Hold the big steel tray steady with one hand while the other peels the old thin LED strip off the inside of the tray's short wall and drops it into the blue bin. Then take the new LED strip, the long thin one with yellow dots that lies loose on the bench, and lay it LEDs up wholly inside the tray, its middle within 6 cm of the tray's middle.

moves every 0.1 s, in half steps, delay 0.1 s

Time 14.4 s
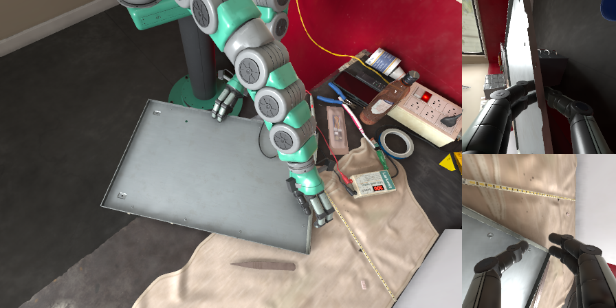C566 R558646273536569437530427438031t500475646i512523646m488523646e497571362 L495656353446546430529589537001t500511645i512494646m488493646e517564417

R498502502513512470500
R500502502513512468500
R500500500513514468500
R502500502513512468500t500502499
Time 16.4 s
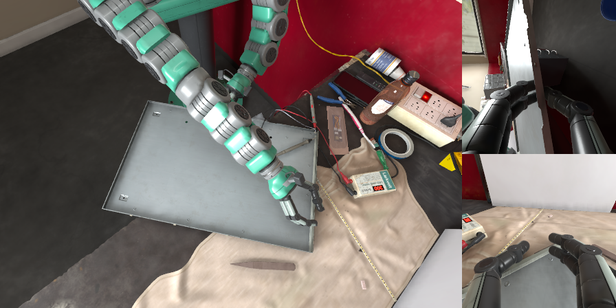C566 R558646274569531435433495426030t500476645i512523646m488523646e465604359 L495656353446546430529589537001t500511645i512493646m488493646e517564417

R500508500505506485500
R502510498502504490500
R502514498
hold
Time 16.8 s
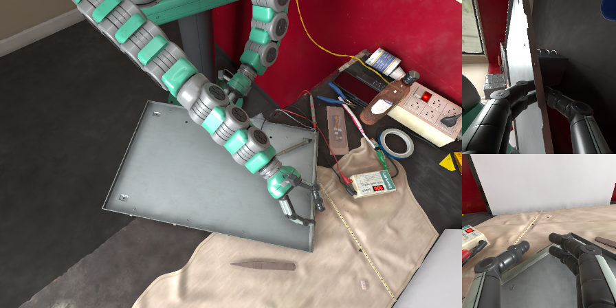C566 R558648275570526433430507429030t500476645i512523646m488523646e464611361 L495656353446546430529589537001t500511645i512493646m488493646e517564417

R500502500
Lt500487494i500507497m500507497
hold
hold
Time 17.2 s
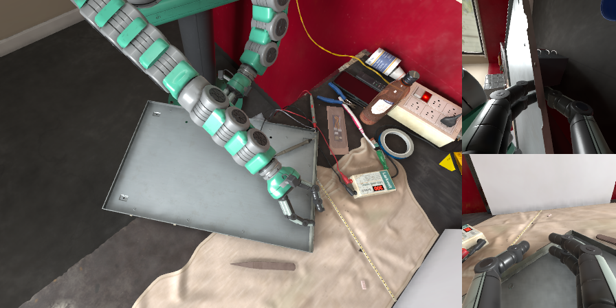C566 R558649275570525433430507429030t500476645i512523646m488523646e464613361 L495656353446546430529589537001t500511645i512493646m488493646e517564417

R506500499
R511500498
R512500498
R509500497
R506502499
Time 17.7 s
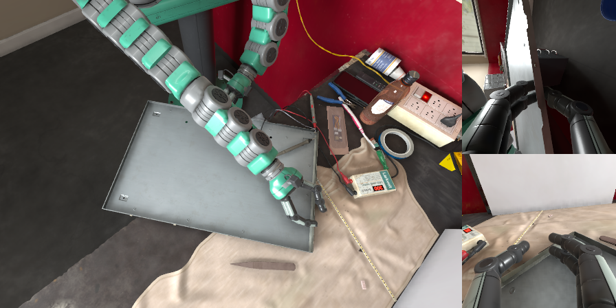C566 R560649274570525433430507429030t500476645i512523646m488523646e466613360 L495656353446546430529589537001t500511645i512493646m488493646e517564417

hold
R502502500
Rm500499500
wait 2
R504500501500504500500
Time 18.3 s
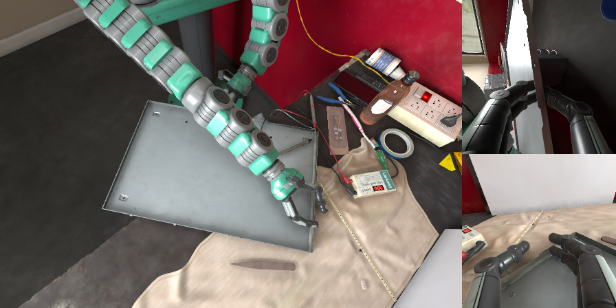C566 R561649274570525433429507430030t500476645i512523646m488524646e466613360 L495656353446546430529589537001t500511645i512493646m488493646e517564417

R504502501500508500500m500498500
R504502501500512500500
R504502499500514500500e533470510
R504502499500514502500e539466511
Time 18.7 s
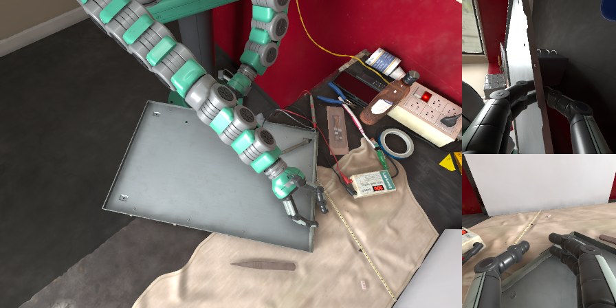C566 R561649274566525429426506433030t500476645i512523646m488524647e469611361 L495656353446546430529589537001t500511645i512493646m488493646e517564417

R504500499500514502500e541466511
R505498497498516500500e544470514
R504500499498516500500m500498500
R502500498500514500500
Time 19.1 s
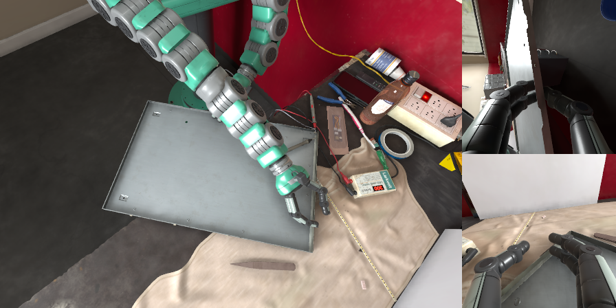C566 R562649273558525422419505441030t500476645i512523646m488524647e477605364 L495656353446546430529589537001t500511645i512493646m488493646e517564417

R502500500500510500500m500498500
hold
R500502498
hold
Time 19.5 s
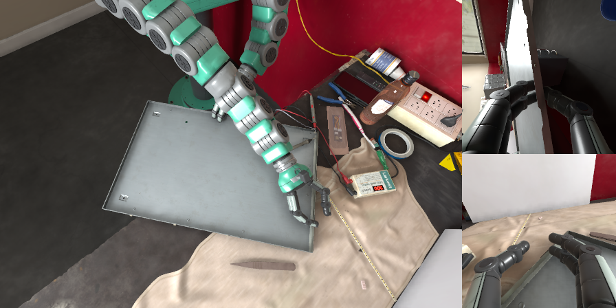C566 R562649273553524418415505447029t500476645i512523646m488523647e482602366 L495656353446546430529589537001t500511645i512493646m488493646e517564417

hold
R500502500
R498504500
Rm500499499
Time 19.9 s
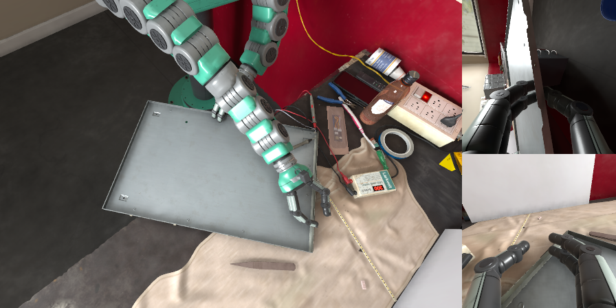C566 R562649273552524418415505447029t500476645i512523646m488523647e483602366 L495656353446546430529589537001t500511645i512493646m488493646e517564417

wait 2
R500502500
R500504500
hold
Rm500501500
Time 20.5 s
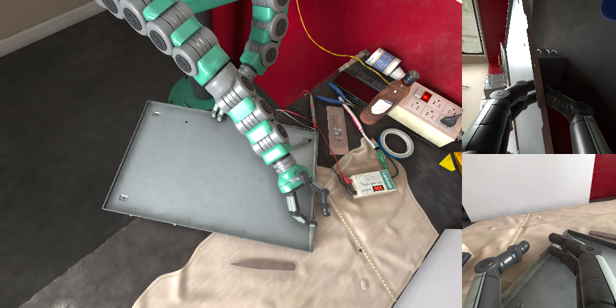C566 R562650273552524418415505447029t500476645i512523646m488522646e482603365 L495656353446546430529589537001t500511645i512493646m488493646e517564417

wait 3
R500502500
R500502502
R497500504
R495500505
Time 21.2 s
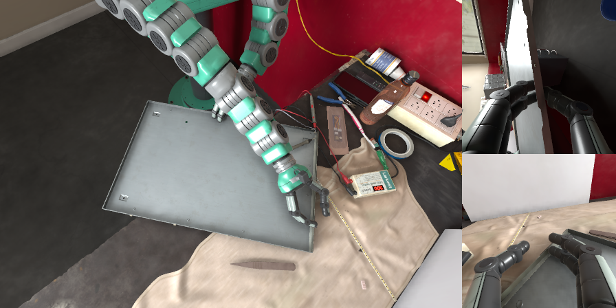C566 R562650273552524418415505447029t500476645i512523646m488523646e482603365 L495656353446546430529589537001t500511645i512493646m488493646e517564417

R495500505
R493500503
R494500501
R496500501
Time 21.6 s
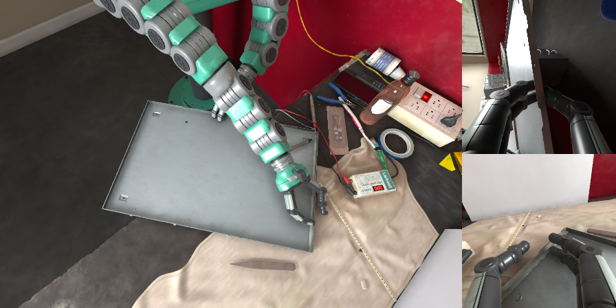C566 R560650274552524418415505447029t500476645i512523646m488523646e481602366 L495656353446546430529589537001t500511645i512493646m488493646e517564417

hold
hold
hold
R503498496
R505494493
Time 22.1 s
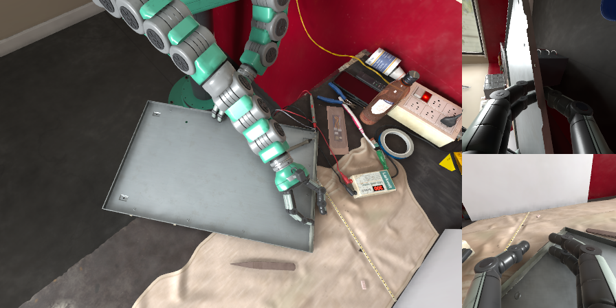C566 R560650274552524418415505447029t500476645i512523646m488523646e481602366 L495656353446546430529589537001t500511645i512493646m488493646e517564417

R510496491
R510500489
hold
R502502498 Lt500487493m500506498
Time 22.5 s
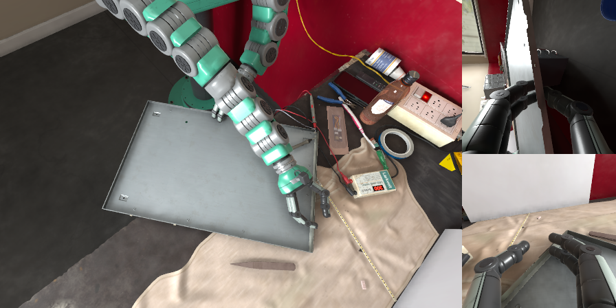C566 R562650272552524418415505447029t500476645i512523646m488523646e482603365 L495656353446546430529589537000t500511645i512493646m488493646e517564417

hold
R500502500
Rm500500501
hold
Rm500499501
R500500502
R501500506
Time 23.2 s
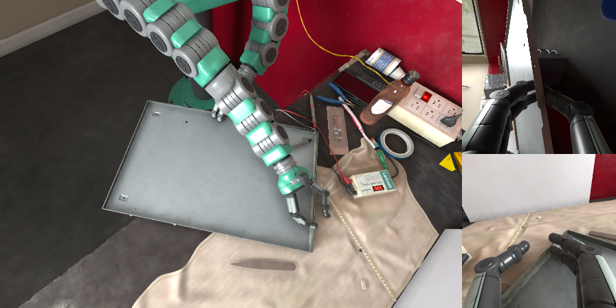C566 R562650272552524418415505447030t500476645i512523646m488524647e482603365 L495656353446546430528589537001t500510645i512493646m488493646e517564417

R501500508
R499502508m500499499
R499502504
hold
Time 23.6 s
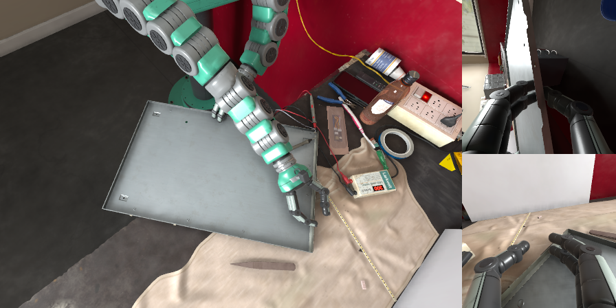C566 R562650274552524418415505447030t500476645i512523646m488523647e482603366 L495656353446546430528589537001t500510645i512493646m488493646e517564417

hold
hold
R494486501
R488476502500500502500
R488478498499496508500
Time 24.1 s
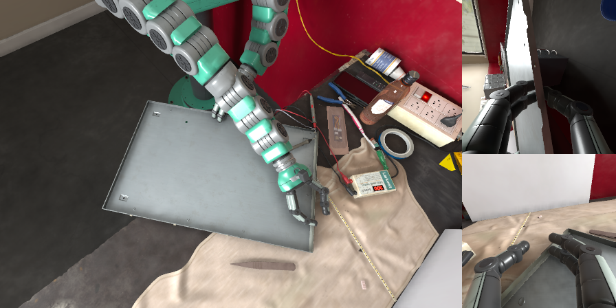C566 R561649274552524418415505447029t500476645i512523646m488523646e482602366 L495656353446546430528589537001t500510645i512493646m488493646e517564417

R494486497495492515500
R497492493492488521500
R497496491490484525500
R496496489489484529500
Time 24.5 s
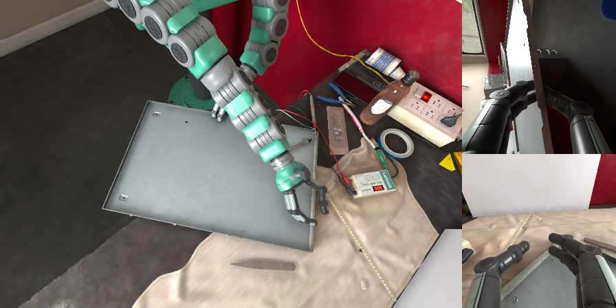C566 R560646274554526420417497444029t500476645i512523646m488523646e481596366 L495656353446546430528589537001t500510645i512493646m488493646e517564417

R494496489489484531500
R496494489489482529500
R497496491489482529500
R496496489489484531500
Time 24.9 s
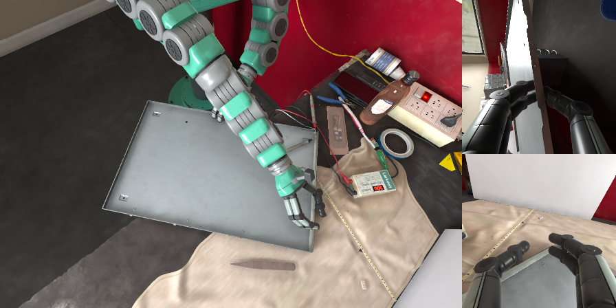C566 R559645271558532425430473434029t500476645i512523646m488523646e479592363 L495656353446546430529589537001t500510645i512493646m488493646e517564417

R497498491489482531500
R497500491491482529500
R496496489489484529500
R497496491489484529500
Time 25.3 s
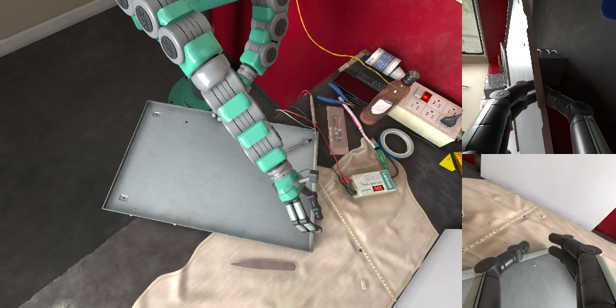C566 R558645270559538429445455430029t500476645i512523646m488523646e479588359 L495656353446546430529589537001t500511645i512493646m488493646e517564417

R498496489489482529500
R498496489489482531500
R497498491489484531500
R495496491489484529500
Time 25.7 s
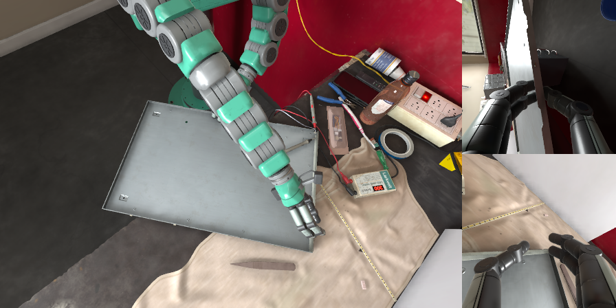C566 R557644267559545433466439429029t500476645i512523646m488523646e479585357 L495656353446546430528589537001t500510645i512493646m488493646e517564417

R495496491489484529500
R497498491489482531500
R498496489489482531500
R497496491489484531500t500499500
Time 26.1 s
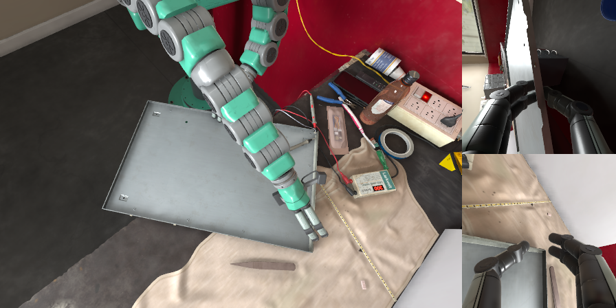C566 R557644265556553436493426433029t500476645i512523646m488523646e481582355 L495656353446546430528589537001t500510645i512493646m488493646e517564417

R499496492489484529500
R497498491489484529500
R498498489489484531500
R497500491489484531500
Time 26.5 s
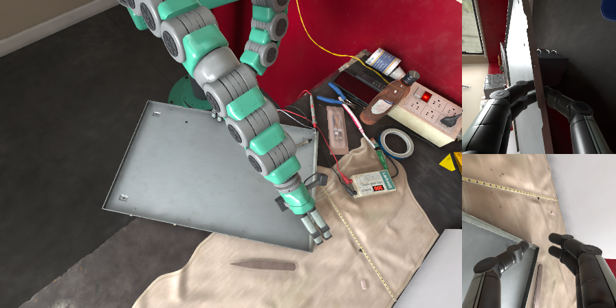C566 R556643263552559438515423439030t500476645i512523646m488523646e483581353 L495656353446546430528589537001t500511645i512493646m488493646e517564417

R499496492489484529500
R497498493490486525500
R497496491490488521500
R499498494493492515500
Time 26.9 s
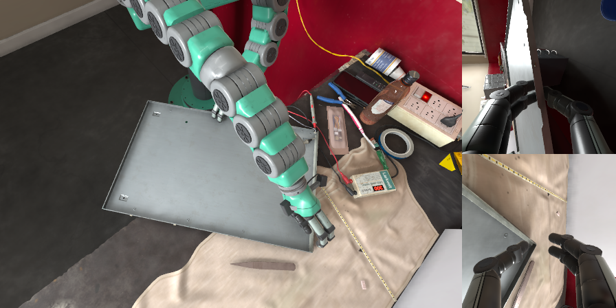C566 R555643262545565439542424450030t500475645i512523646m488523646e485583352 L495656353446546430528589537001t500510645i512493646m488493646e517564417

R501506496497496508500
R502512498499498504500
R502512500
R504512501
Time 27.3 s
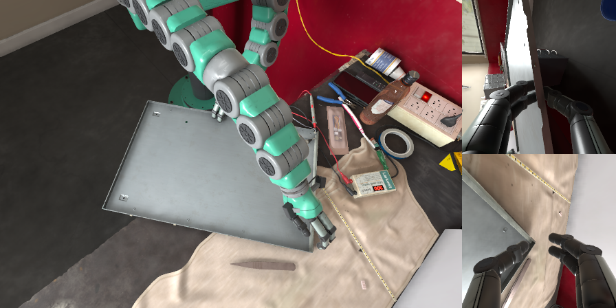C566 R555644261543567439550427454030t500475645i512523646m488523646e487586352 L495656353446546430528589537001t500510645i512493646m488493646e517564417

R504510499
R502506500
hold
hold
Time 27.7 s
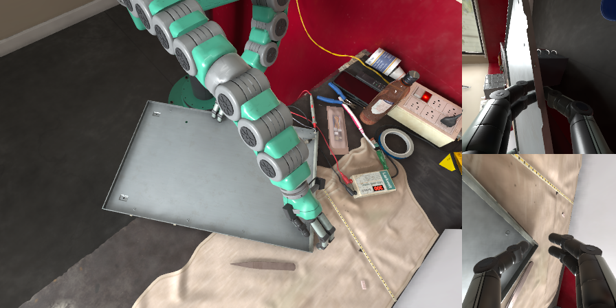C566 R556646261543567439550427454030t500475645i512523646m488523646e487588352 L495656353446546430528589537001t500510645i512493646m488493646e517564417

hold
R502504498
R504506499
R504506501
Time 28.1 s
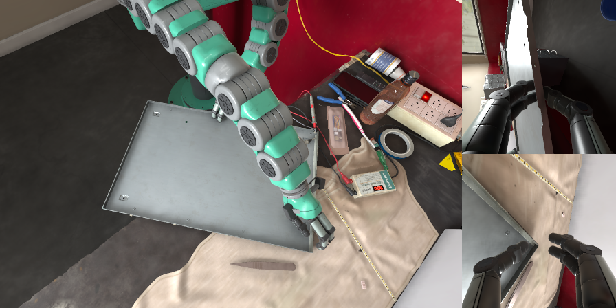C566 R556647260543567439550427454030t500475645i512523646m488523646e487589352 L495656353446546430528589537001t500510645i512493646m488493646e517564417

R504506501
R502506500
R500504500
hold
